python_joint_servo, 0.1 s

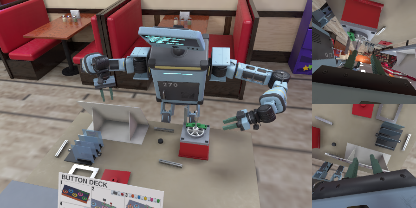R joints 115 82 -60 126 104 -104 22, 374 -373 347, 16 7 -99, 42 -91 0, 35. L joints 89 80 -70 108 143 -68 98, 412 279 247, -8 -86 -50, 100 -9 0, 42. Torso joints 416. Base. Camera 1392 111 1074, -80 -16 -58, -17 98 -5
right.servo_j([2.008, 1.430, -1.053, 2.205, 1.815, -1.814, 0.387])
right.gripper.move(0.035)
left.servo_j([1.549, 1.389, -1.213, 1.887, 2.496, -1.194, 1.709])
left.gripper.move(0.042)
torso.move(0.416)
base.move(0.000, 0.000, 0.000)

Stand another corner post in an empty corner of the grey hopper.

right.servo_j([2.008, 1.433, -1.053, 2.207, 1.817, -1.815, 0.387])
left.servo_j([1.548, 1.393, -1.213, 1.893, 2.496, -1.189, 1.710])
base.move(0.013, 0.013, -0.061)
